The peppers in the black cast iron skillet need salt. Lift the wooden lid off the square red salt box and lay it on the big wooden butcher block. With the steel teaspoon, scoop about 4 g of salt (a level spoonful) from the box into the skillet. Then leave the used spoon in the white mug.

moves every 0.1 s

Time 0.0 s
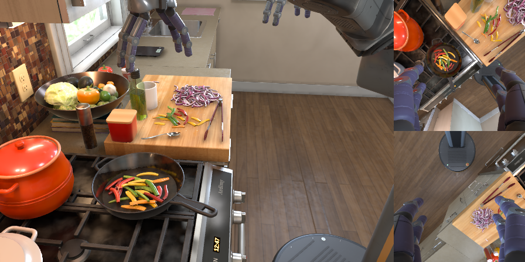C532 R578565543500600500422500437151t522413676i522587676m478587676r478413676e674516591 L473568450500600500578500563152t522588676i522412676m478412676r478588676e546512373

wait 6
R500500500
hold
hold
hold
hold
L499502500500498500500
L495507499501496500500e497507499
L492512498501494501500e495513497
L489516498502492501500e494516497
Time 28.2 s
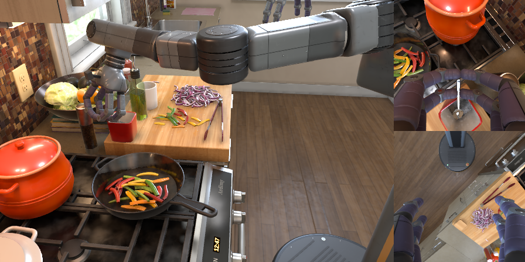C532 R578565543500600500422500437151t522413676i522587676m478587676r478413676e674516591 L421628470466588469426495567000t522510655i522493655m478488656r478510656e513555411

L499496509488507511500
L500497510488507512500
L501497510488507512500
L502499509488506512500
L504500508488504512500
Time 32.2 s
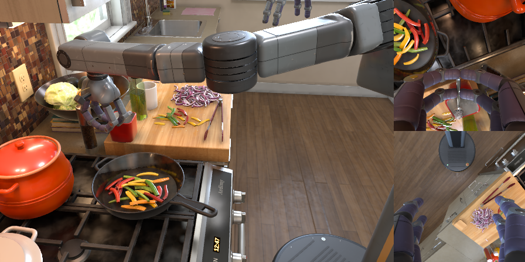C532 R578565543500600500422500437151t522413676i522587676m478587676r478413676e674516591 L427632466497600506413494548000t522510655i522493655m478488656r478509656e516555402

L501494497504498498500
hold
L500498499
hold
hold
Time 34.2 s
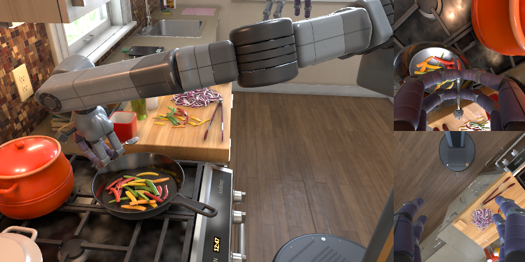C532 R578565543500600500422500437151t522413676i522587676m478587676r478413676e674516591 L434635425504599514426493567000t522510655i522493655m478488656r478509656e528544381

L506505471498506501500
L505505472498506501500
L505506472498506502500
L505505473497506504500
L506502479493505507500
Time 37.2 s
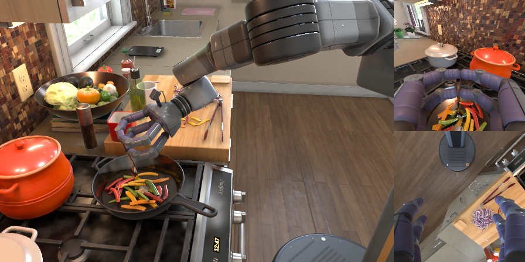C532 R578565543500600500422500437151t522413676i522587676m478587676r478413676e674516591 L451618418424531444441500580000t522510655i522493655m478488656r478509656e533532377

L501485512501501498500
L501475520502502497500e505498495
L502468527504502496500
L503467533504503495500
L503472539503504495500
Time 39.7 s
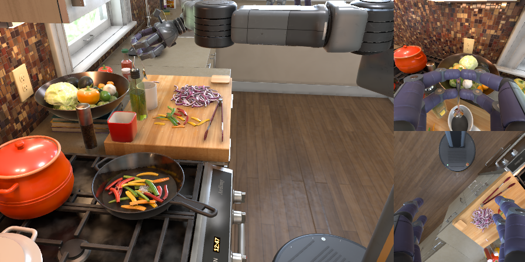C532 R578565543500600500422500437151t522413676i522587676m478587676r478413676e674516591 L439595540412539474472500596000t522510655i522493655m478488656r478509656e510549452

L493502508500502501500
L498501501
hold
hold
hold
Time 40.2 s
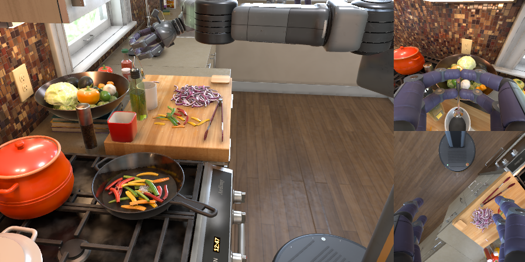C532 R578565543500600500422500437151t522413676i522587676m478587676r478413676e674516591 L438595541411539475473499596000t522510655i522493655m478488656r478509656e511548454

hold
L501508502e500498504
L501516503e501496508
L501522503e502495511
Re500500499 L500527503e504494513
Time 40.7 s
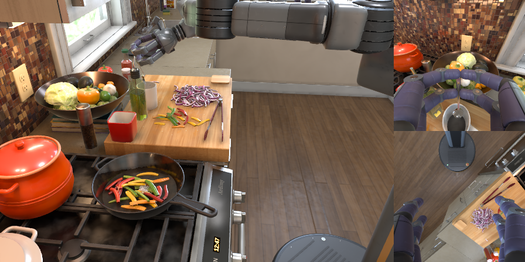C532 R578565543500600500422500437151t522413676i522587676m478587676r478413676e674516591 L438603543411539475473500596000t522510655i522493655m478488656r478509656e511546457

L499528502e504496513
L498526500
L497527499
L497528498
L497521499
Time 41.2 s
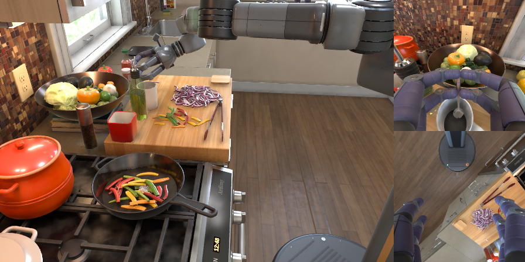C532 R578565543500600500422500437151t522413676i522587676m478587676r478413676e674515591 L437618542411539475473500596000t522510655i522493655m478488656r478509656e513549463

L499516499
L500512500
L501509500e501499503
L501504500
hold
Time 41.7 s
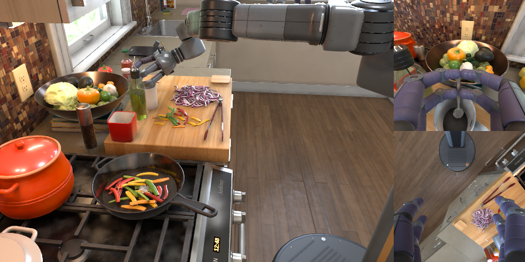C532 R578565543500600500422500437151t522413676i522587676m478587676r478413676e674516591 L436623542411539475473499596000t522510655i522493655m478488656r478509656e514551465

hold
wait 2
Lt500503500i500497500m500499499r500501499
Lt500509502i500489501m500493500r500508500
Lt500513501i500484501m500489500r500513500
Lt500511501i500486501m500489501r500513501
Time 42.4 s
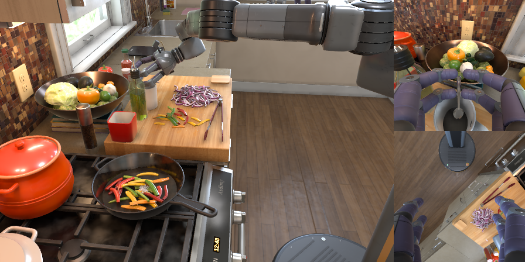C532 R578565543500600500422500437151t522413676i522587676m478587676r478413676e674516590 L436623542411539475473499596008t522515656i522488655m478485656r478513655e514551465

L500500500t500506499
Lm500497500
hold
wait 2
L501499500
L506495502
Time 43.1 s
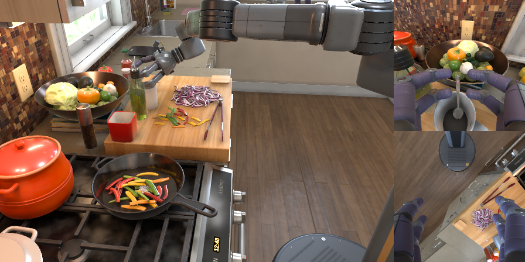C532 R578565543500600500422500437151t522413676i522587676m478587676r478413676e674516590 L436623543411539475473499596028t522524656i522476656m478476656r478524656e514551465

L511491504
L515488506
L516487507t500503501i500497500m500497500r500503500
L516484507t500511502i500488502m500488502r500512502
Re499500500 L516480508t500514510i500480517m500480517r500520517e502485505
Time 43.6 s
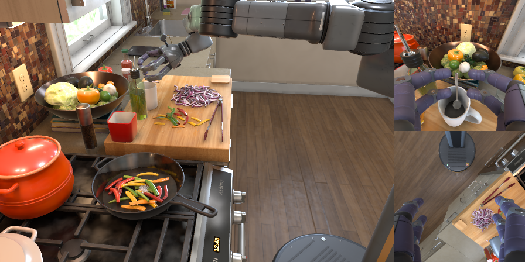C532 R578565543500600500422500437151t522413676i522587676m478587676r478413676e674516590 L444617546411539475473499596035t522527657i522473657m478473656r478527657e514548465

L520472510t500516517i500486516m500486516r500514516e504476507
L523464511i500491512m500491512r500509512
L524461512i500497505m500497505r500503505
L523463511e505480506
L517472509e506480507
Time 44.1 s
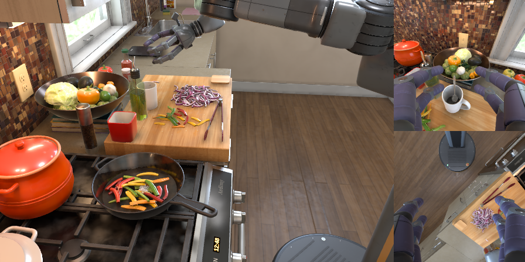C532 R578565543500600500422500437151t522413676i522587676m478587676r478413676e674516591 L456598552411539476473499596068t522543674i522456674m478456674r478544674e516536468

L511482506t500502500e505485506
L505492503
hold
hold
hold
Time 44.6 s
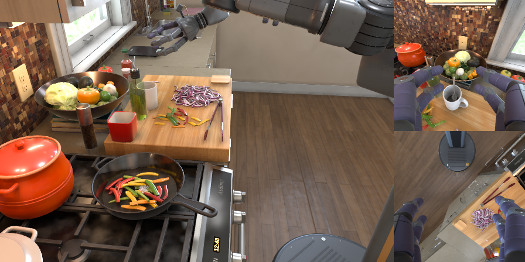C532 R578565543500600500422500437151t522413676i522587676m478587676r478413676e674516591 L459594554411539475473499596070t522544674i522456675m478456674r478545675e517532470

hold
L501499500
hold
hold
hold
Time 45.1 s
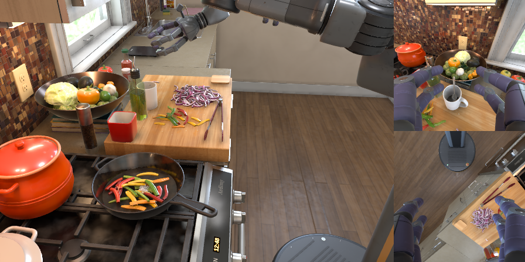C532 R578565543500600500422500437151t522413676i522587676m478587676r478413676e674516591 L459593554411539475473499596070t522544674i522456675m478456674r478545675e517532470

hold
hold
hold
hold
hold
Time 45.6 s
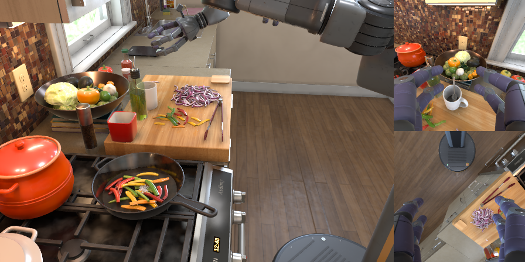C532 R578565543500600500422500437151t522413676i522587676m478587676r478413676e674516591 L459593554411539475473499596070t522544674i522456675m478456674r478545675e517532470

done
